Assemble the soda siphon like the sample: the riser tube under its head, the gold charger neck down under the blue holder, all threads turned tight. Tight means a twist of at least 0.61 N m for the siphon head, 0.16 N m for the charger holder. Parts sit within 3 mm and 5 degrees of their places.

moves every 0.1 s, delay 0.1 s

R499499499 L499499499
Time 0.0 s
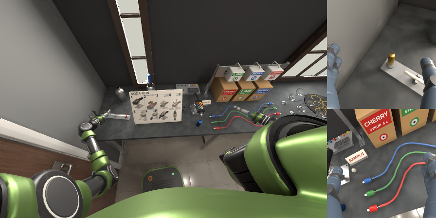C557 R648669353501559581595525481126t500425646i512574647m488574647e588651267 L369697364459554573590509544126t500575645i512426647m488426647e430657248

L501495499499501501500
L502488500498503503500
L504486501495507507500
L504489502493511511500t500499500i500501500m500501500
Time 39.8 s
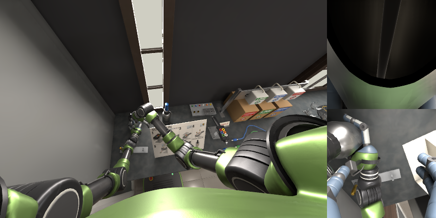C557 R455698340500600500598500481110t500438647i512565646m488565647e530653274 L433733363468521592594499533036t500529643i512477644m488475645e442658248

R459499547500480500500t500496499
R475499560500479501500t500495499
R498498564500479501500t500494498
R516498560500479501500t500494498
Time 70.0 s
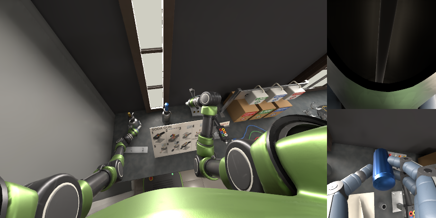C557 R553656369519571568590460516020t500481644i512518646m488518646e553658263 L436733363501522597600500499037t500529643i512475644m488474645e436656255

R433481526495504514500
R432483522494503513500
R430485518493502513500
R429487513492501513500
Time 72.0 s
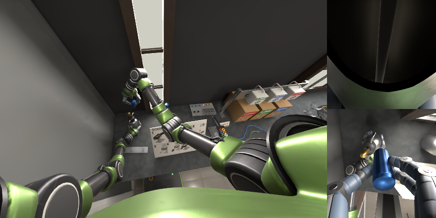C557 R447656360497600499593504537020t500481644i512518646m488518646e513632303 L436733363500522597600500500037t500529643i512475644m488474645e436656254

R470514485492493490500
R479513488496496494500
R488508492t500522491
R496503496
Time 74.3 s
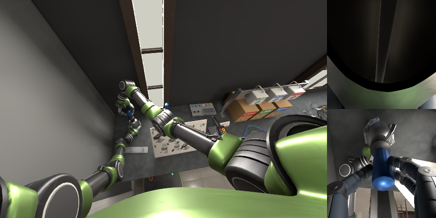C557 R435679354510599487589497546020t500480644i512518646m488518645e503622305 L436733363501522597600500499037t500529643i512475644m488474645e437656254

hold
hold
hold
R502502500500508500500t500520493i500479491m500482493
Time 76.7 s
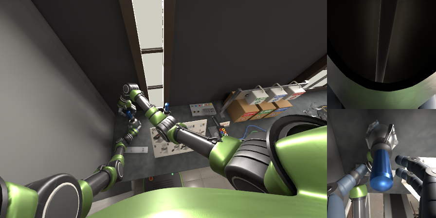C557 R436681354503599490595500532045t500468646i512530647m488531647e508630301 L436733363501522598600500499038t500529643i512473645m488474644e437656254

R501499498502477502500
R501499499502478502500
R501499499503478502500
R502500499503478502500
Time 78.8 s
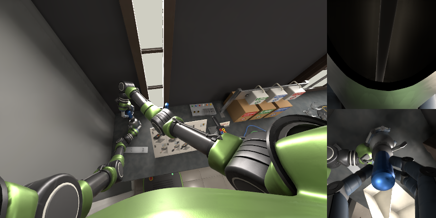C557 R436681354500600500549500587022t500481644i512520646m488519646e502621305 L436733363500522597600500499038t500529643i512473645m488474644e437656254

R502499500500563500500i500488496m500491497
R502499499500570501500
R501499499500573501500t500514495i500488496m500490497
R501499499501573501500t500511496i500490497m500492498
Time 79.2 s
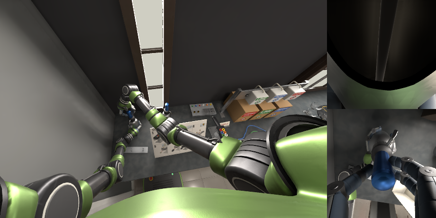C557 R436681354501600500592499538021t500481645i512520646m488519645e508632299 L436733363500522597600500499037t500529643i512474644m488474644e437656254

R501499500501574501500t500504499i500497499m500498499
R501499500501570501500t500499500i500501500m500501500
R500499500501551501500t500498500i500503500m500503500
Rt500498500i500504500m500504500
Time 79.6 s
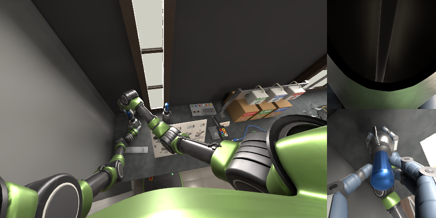C557 R436681354500600499591500459024t500478645i512520646m488519646e513640289 L436733363500522597600500500037t500529643i512474644m488474644e437656254

Rm500503500
hold
hold
hold
Rm500499500
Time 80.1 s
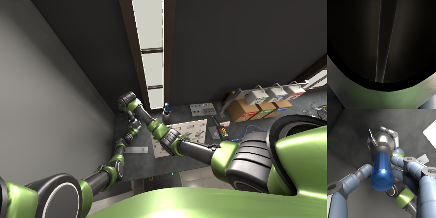C557 R435681355500600500584500446029t500477645i512524646m488523646e513641287 L436733363501522598600500499037t500529643i512474644m488474644e436656255

R501499499500496500500
R502500499500477500500
R502500499500455500500
R502500499500438500500
R501499499500430501500
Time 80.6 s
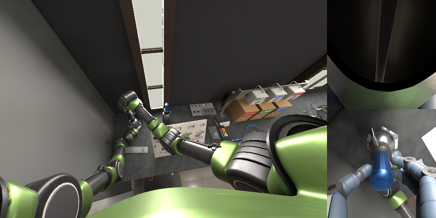C557 R436682354501600500593499463029t500477645i512524646m488522646e513641289 L436733363501522598600500499037t500529643i512474644m488474644e437656255

R500499499500427501500t500501499
R500498500500426501500t500499500i500497500m500498501
R500498500499426501500t500503499i500498499m500499500
R501498499499434501500t500512497i500491498m500493498
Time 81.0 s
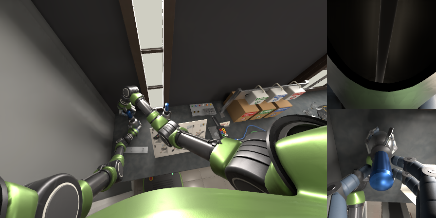C557 R436682354501600501591499541029t500476645i512523646m488522646e509633297 L436733363500522598600500500037t500529643i512474644m488474644e436656254

R501498499499472501500t500522492i500484495m500485495
R501499499499517501500t500525489i500482494m500482493
R502499499500553500500t500518493i500487496m500486496
R502498499500568500500t500516494i500488496m500487496
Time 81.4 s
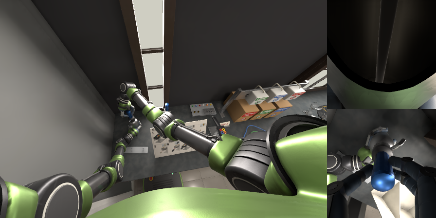C557 R436682354500600500565500576021t500481644i512519645m488519645e505626303 L437733363500522597600500499037t500529643i512474644m488474644e437656254

R502498499500573501500t500514495i500489497m500488497
R501499500500574501500t500511497i500492498m500491498
R500499500501575501500t500504499i500497499m500497499
R500499500501567501500t500500499i500501500m500501500
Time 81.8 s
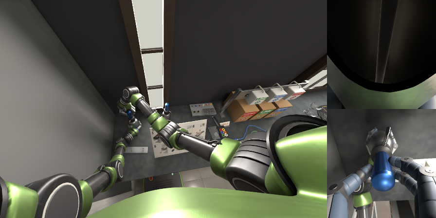C557 R436682354501600499600499509022t500480644i512519646m488519646e511637294 L436733363500522597600501499037t500529643i512475644m488474644e437656254

R500499499501529501500t500499500i500503500m500503500
R500499499501484501500
R501499499501448501500
R501499500500433501500t500501499
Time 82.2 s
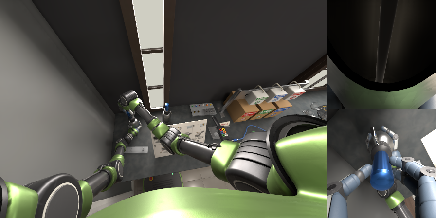C557 R436682354501600499594499466026t500477645i512521646m488521646e513640289 L436733363500522598600500500037t500529643i512474644m488474644e437656255

R501499499500428501500
R501498500500427501500t500499501i500498501m500498501
R500498499499426501500t500505499i500497500m500496499
R500498499499434501500t500515495i500490497m500489496
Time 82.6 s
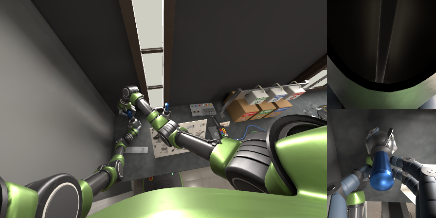C557 R436682354501600501591499541028t500477644i512522646m488521646e509633297 L436733363500522597600500500037t500529643i512474644m488474644e436656254

R500498499499472501500t500524490i500484494m500483493
R501498499499517501500t500517494i500488496m500488496
R501498499500552501500t500513496i500490497m500490497
R502498499500568501500t500512496
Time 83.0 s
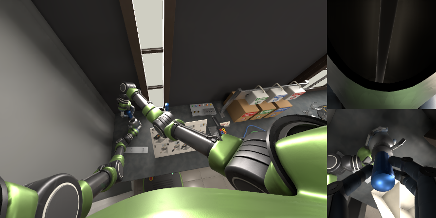C557 R436682354501600500565500576021t500481644i512519645m488518645e505626303 L437733363501522597600500499037t500529643i512474644m488474644e437656254

R502498499500573501500t500512496i500491497
R501498500500574501500t500509497i500493498m500493498
R500498500501574501500t500503499i500498499m500498499
R500498500501567501500t500499500i500501500m500501500
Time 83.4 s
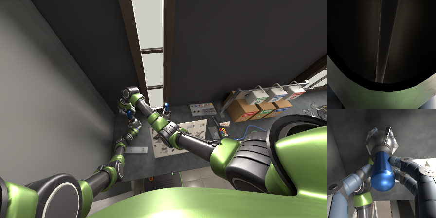C557 R436682354501600499600499508022t500480644i512519646m488518646e511637293 L436733363500522597600500499037t500529643i512475644m488474644e437656254

R500498499501528501500t500498500i500502500m500502500
R500498499501484501500i500503500m500502500
R501499499501448501500i500502500m500502500
R501499500500433501500
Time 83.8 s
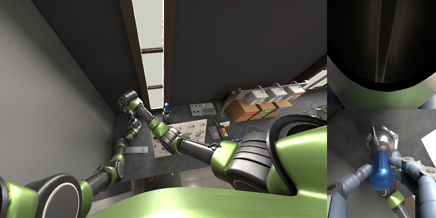C557 R436682354500600499594499466026t500477645i512521646m488520646e513641289 L436733363500522598600500500037t500529643i512474644m488474644e437656255

R500499499500428501500
R500498500500426501500t500498501i500498501m500499501
R500498499500426501500t500505499i500497500m500497500
R501498499499434501500t500515495i500489497m500489497
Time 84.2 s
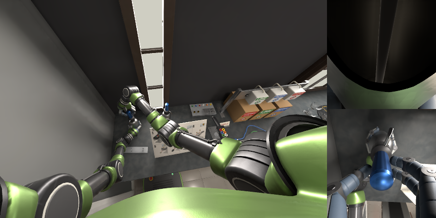C557 R436682354501600500591499541028t500476645i512522646m488521646e509633297 L436733363500522598600500500037t500529643i512474644m488474644e436656254

R501498499499473501500t500526489i500482493m500481493
R501499499499517501500t500521491i500484494m500484494
R501499500500552500500t500514495i500488496m500488496
R502498499500568500500t500512496i500490497m500490497
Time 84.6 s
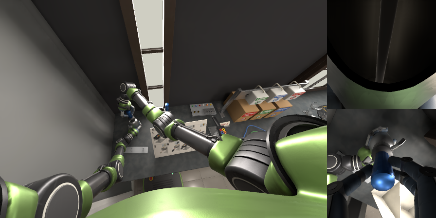C557 R436682354500600500565500576021t500480644i512519645m488518645e505626303 L437733363501522597600500499037t500529643i512475644m488474644e437656254

R501498499500573501500t500511496
R501498499500574501500t500509497i500493498m500493498
R500498500501574501500t500503499i500498499m500497499
R500498500501570501500t500499500i500501500m500501500
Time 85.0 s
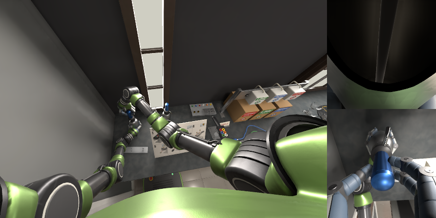C557 R436682354501600499600499508022t500479644i512518646m488518646e511637293 L436733363500522597600500499037t500529643i512475644m488474644e436656254

R500498500502551501500t500499500i500502500m500502500
R500498500502529501500t500499500i500502500m500502500
Ri500502500
hold
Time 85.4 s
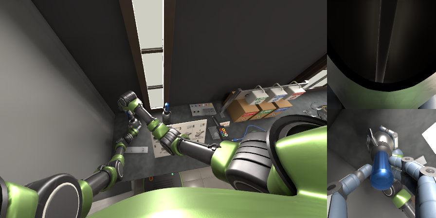C557 R436681355500600500585500448026t500477644i512520646m488520646e513641287 L436733363500522598600500499037t500529643i512474644m488474644e437656255

hold
Rt500501499
R501500499500487500500
R501500498500465500500
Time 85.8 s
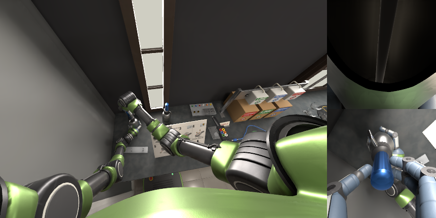C557 R435681355500600500584500445027t500477644i512521646m488521646e513641287 L436733363501522598600500499037t500529643i512474644m488474644e436656255

R501500499500445500500
R501499499500432501500
R501499500499428501500
R501498499499426501500t500501500
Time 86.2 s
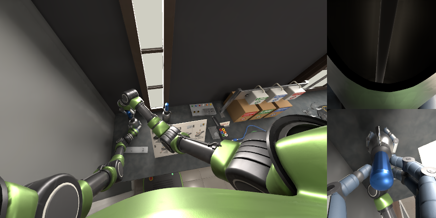C557 R436682354501600500600499491027t500477644i512521646m488521646e512639291 L436733363500522598600500500037t500529643i512474644m488474644e436656255

R500498499499426501500t500499501
R501498499499426501500t500508498i500493498m500493498
R500498499499451501500t500518493i500485495m500485495
R501498499499496501500t500526488i500480492m500480492
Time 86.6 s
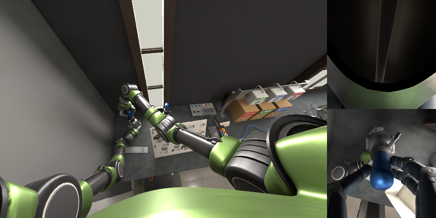C557 R436682354501600500574499568026t500477644i512521645m488520646e506628301 L436733363500522598600500499037t500529643i512474644m488474644e436656254

R501498499500538501500t500521491i500484494m500483494
R502498499500563500500t500520492
R502498499500571501500t500519493i500485495
R501498499500573501500t500518494m500485495
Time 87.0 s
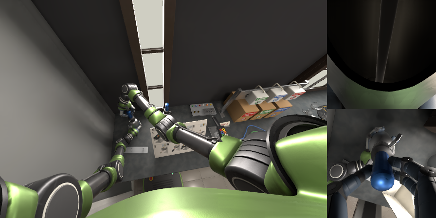C557 R436682354501600500583499556021t500480643i512518645m488517645e508631299 L436733363501522597600500499037t500529643i512475644m488474644e437656254

R500498500501574501500t500509497i500493498m500492498
R500498500501574501500t500500499i500501500m500501500
Rt500499500i500502500m500502500
R500498499501505501500
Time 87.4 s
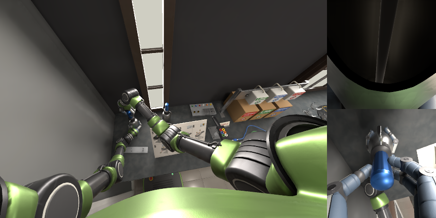C557 R436682354501600499597499478022t500478644i512518645m488517646e513640290 L436733363500522597600500499037t500529643i512475644m488474644e437656254

R501499499501463501500
R501500500500438500500
R501500500500429501500t500502499
R500499500500427501500
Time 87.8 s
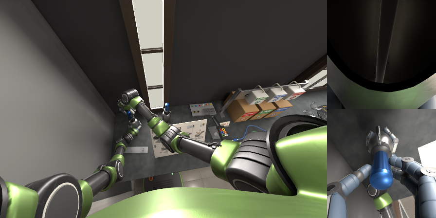C557 R436682354501600500600499492026t500477644i512520645m488519646e512639291 L436733363500522598600500500037t500529643i512474644m488474644e437656255

R500498499500427502500t500502500m500499500
R501498499499427501500t500512497i500491498m500490497
R501498499499451501500t500522491i500483494m500482493
R501498499499495501500t500522490i500483494m500482493
